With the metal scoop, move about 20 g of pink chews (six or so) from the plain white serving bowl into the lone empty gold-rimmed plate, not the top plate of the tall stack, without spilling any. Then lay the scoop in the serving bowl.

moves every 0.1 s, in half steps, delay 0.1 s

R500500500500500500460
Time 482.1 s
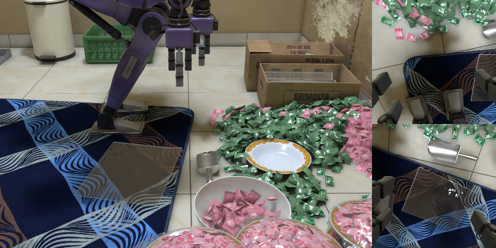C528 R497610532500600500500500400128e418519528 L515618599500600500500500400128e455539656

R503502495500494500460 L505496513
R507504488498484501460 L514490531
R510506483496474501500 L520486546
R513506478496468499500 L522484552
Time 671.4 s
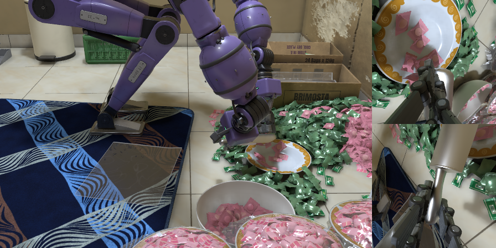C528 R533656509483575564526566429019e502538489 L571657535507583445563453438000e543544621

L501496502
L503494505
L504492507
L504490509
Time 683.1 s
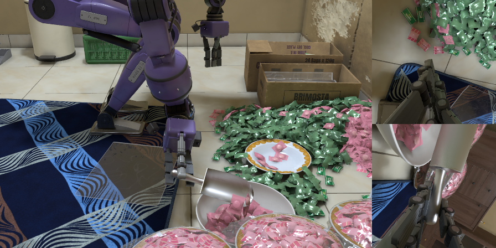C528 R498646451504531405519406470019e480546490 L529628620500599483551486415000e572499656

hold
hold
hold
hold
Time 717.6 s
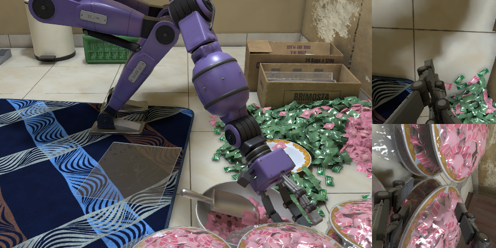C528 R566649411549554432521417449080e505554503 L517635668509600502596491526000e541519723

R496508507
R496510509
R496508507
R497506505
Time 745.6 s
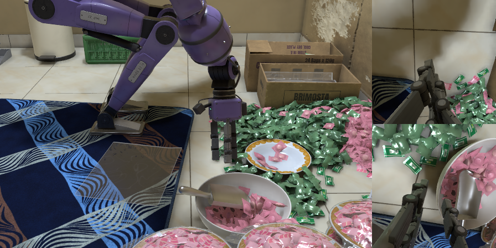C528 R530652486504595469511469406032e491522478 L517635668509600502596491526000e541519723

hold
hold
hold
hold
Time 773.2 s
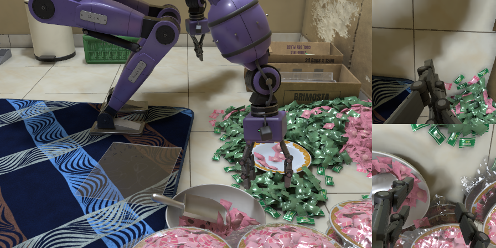C528 R552643444510597477592482464080e507511479 L517635668509600502596491526000e541519723

R478500520501526496500
R474500525500532494471
R468502527500536494500
R468502527502538493479
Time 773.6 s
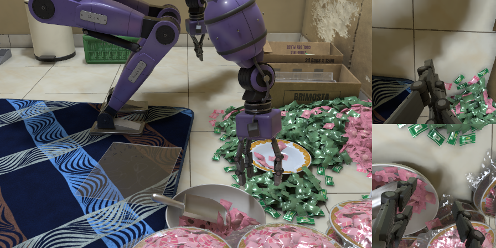C528 R548643448509597476583479449061e506509478 L517635668509600502596491526000e541519723

R469502531502538493500
R470502528501538496489
R470504528501540496500
R468506529500540494500
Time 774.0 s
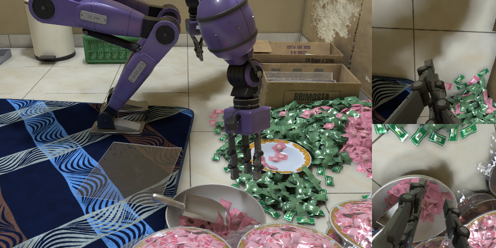C528 R541643454506596474564476427033e503507477 L517635668509600502596491526000e541519723

R468508529500538494500
R470508528502538493500
R468510529502538493500
R468512529500538494500
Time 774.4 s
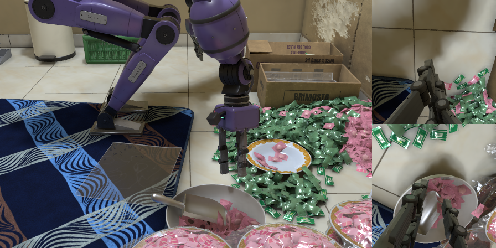C528 R534645460503596473539474412032e500507476 L517635668509600502596491526000e541519723

R470514528500536494500
R470516527501536496500e494514502
R470518527501534496500e494514502
R475520523500530494500
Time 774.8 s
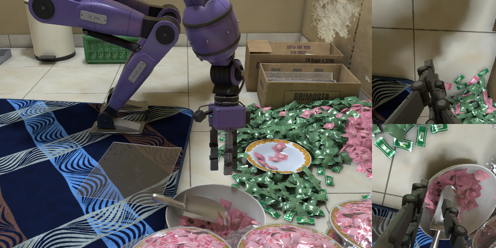C528 R527648466500596473512474404032e498509476 L517635668509600502596491526000e541519723

R478524518501524496500
R487526514501518498500 L500500500
R492530502499510498500
R496538493
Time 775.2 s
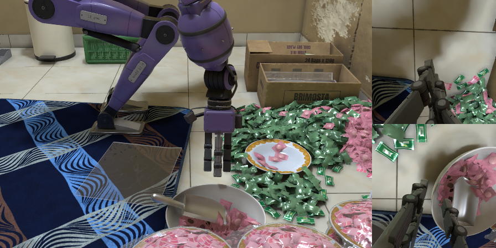C528 R523653470498597474493474404032e496514477 L517635668509600502596491526000e541519723

R499540490500500500500
R500538492
R500532492
R498528492
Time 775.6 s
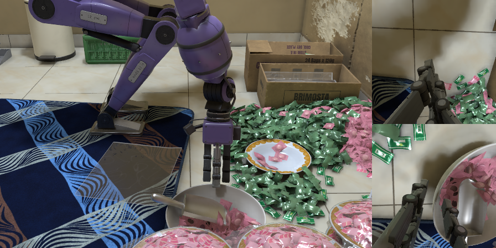C528 R522661468498597474491474404032e495522479 L517635668509600502596491526000e541519723

R500520494
R501514496
R501506496
hold
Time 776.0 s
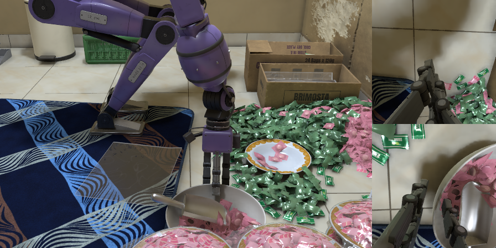C528 R522666467498597474491474404032e495527481 L517635668509600502596491526000e541519723

hold
R501500502500500500475
hold
hold
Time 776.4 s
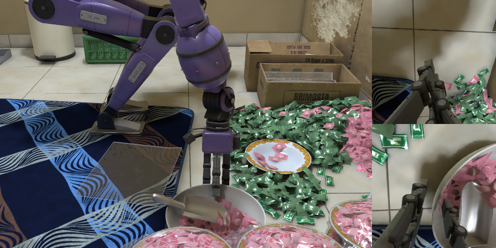C528 R522666467498596474491474404032e495527481 L517635668509600502596491526000e541519723

hold
hold
hold
hold
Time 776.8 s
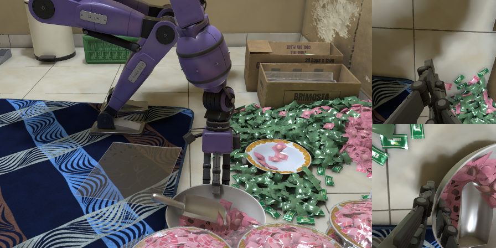C528 R522666467498596474491474404004e495527481 L517635668509600502596491526000e541519723

hold
hold
R500502506
R499502513500496500500
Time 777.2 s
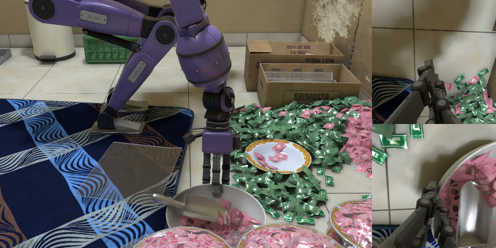C528 R522666467498596474491474404004e495527481 L517635668509600502596491526000e541519723

R499502519502492499500
R498500525502490499500
R497500528500484500500
R495502528500480500500
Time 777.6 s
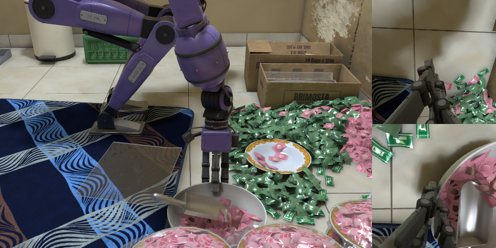C528 R521666469499596474495474404004e494527481 L517635668509600502596491526000e541519723

R494502526502478501500
R494502526502474501500
R496502524502472499500
R497502521502470499500
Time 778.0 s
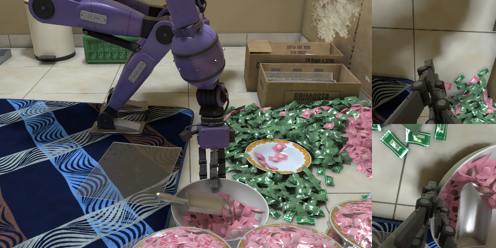C528 R520666474503596473511473404005e493527480 L517635668509600502596491526000e541519723

R499502519502472499500e502496499
R500500516502474499500
R501500512502476499500
R501502510502478499500
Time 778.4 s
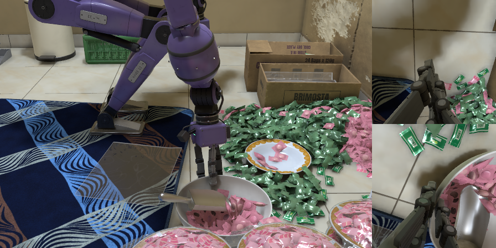C528 R520666477508596475529473408007e492526480 L517635668509600502596491526000e541519723

R502502508500484500500
R503502505500488500500
R503502505502492499500
hold
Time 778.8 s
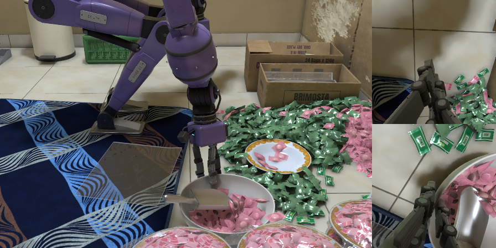C528 R519666478511596475539473412008e492526480 L517635668509600502596491526000e541519723

R505502505
hold
hold
hold
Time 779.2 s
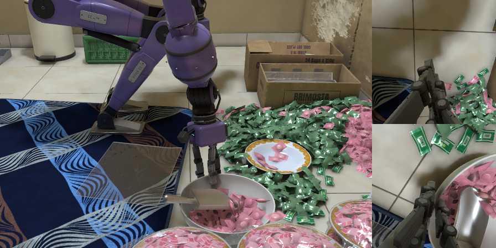C528 R519666478511596476539473412008e492526480 L517635668509600502596491526000e541519723

hold
hold
hold
hold
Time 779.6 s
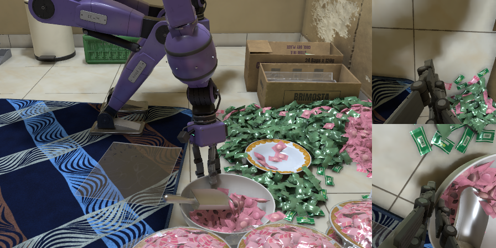C528 R519666478511596476539473412008e492526480 L517635668509600502596491526000e541519723

hold
hold
hold
hold
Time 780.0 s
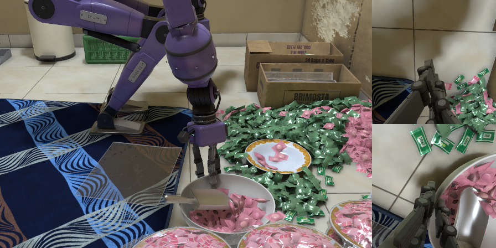C528 R519666478511596476539473412008e492526480 L517635668509600502596491526000e541519723

hold
hold
hold
hold
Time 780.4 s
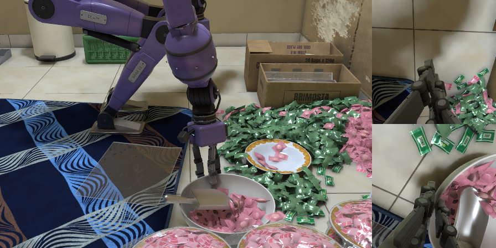C528 R519666478511596476539473412008e492526480 L517635668509600502596491526000e541519723

hold
hold
hold
hold
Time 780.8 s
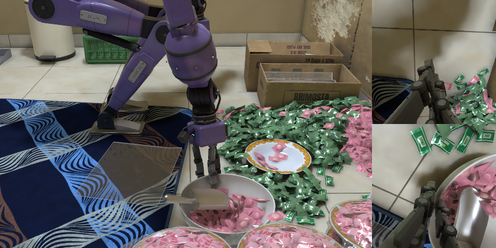C528 R519666478511596476539473412008e492526480 L517635668509600502596491526000e541519723

hold
hold
hold
hold
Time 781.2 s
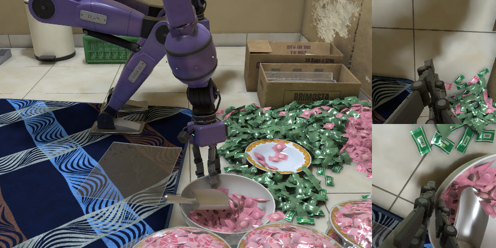C528 R519666478511596476539473412008e492526480 L517635668509600502596491526000e541519723

hold
hold
hold
hold
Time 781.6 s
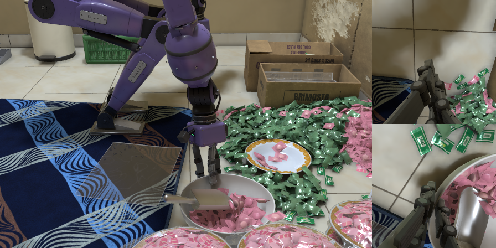C528 R519666478511596476539473412008e492526480 L517635668509600502596491526000e541519723

hold
hold
hold
hold
hold
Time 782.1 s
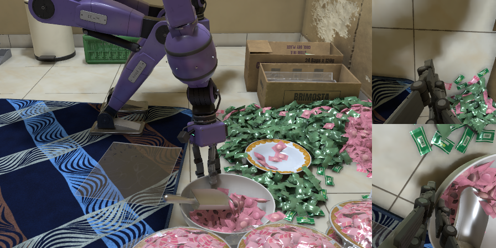C528 R519666478511596476539473412008e492526480 L517635668509600502596491526000e541519723

hold
hold
hold
hold
hold
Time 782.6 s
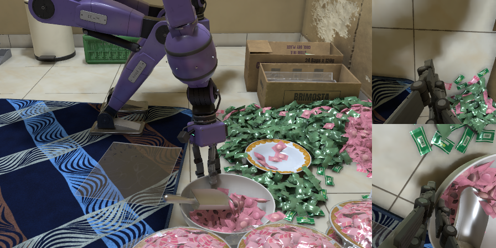C528 R519666478511596476539473412008e492526480 L517635668509600502596491526000e541519723

hold
hold
hold
hold
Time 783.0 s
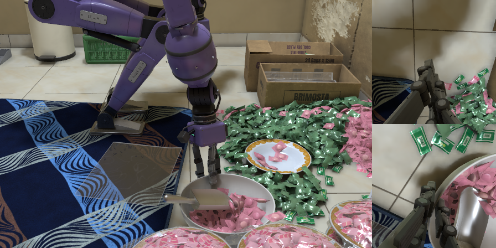C528 R519666478511596476539473412008e492526480 L517635668509600502596491526000e541519723

hold
hold
hold
hold
hold
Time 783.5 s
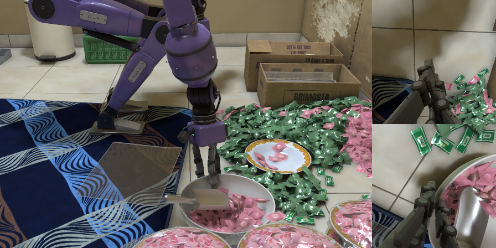C528 R519666478511596476539473412008e492526480 L517635668509600502596491526000e541519723

hold
hold
hold
hold
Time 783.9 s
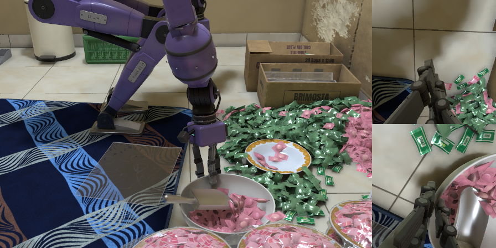C528 R519666478511596476539473412008e492526480 L517635668509600502596491526000e541519723

hold
hold
hold
hold
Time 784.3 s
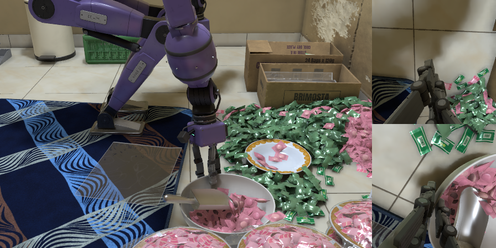C528 R519666478511596476539473412008e492526480 L517635668509600502596491526000e541519723

hold
hold
hold
hold
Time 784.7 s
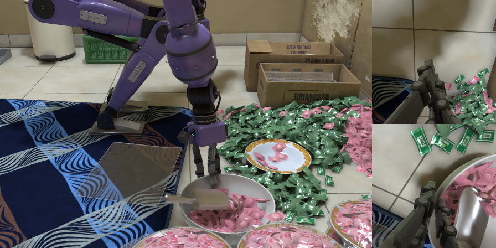C528 R519666478511596476539473412008e492526480 L517635668509600502596491526000e541519723

hold
hold
hold
hold
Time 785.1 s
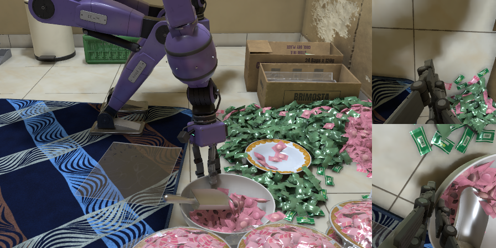C528 R519666478511596476539473412008e492526480 L517635668509600502596491526000e541519723

hold
hold
hold
hold
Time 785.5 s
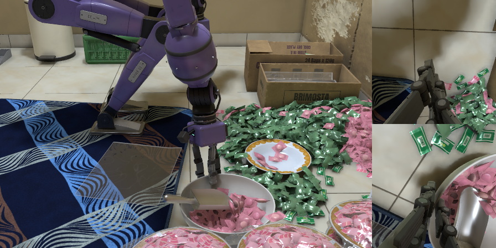C528 R519666478511596476539473412008e492526480 L517635668509600502596491526000e541519723

hold
hold
hold
hold
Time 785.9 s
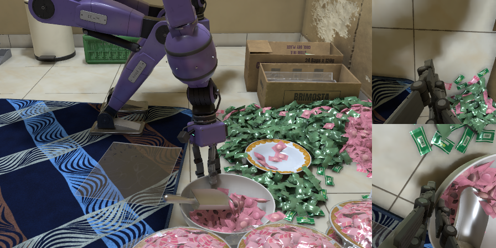C528 R519666478511596476539473412008e492526480 L517635668509600502596491526000e541519723

hold
hold
hold
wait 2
R505502503502494499500
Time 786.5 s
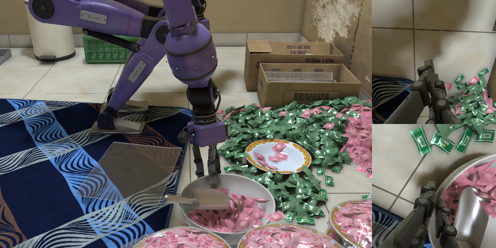C528 R519666478511596476539473412008e492526480 L517635668509600502596491526000e541519723

R506500500502488499500
R506500498502484499500
R507500496500482500500
R507500494499478498500
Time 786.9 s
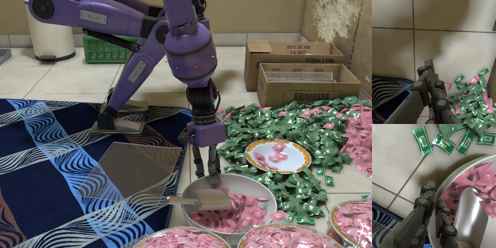C528 R519666477512597477544474414008e492525480 L517635668509600502596491526000e541519723

R509500494499478498500
R507500494500480500500
R509502496499484498500
R507502496
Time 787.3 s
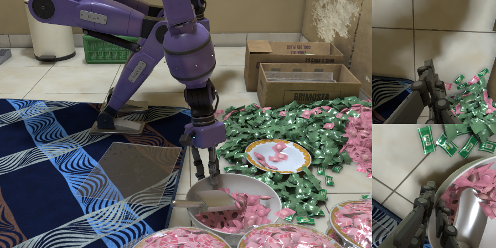C528 R520666476514597479555474420009e492524479 L517635668509600502596491526000e541519723

R504502499500500500500
R504500499500506500500
R501502498499510498500
R499502496498512499500
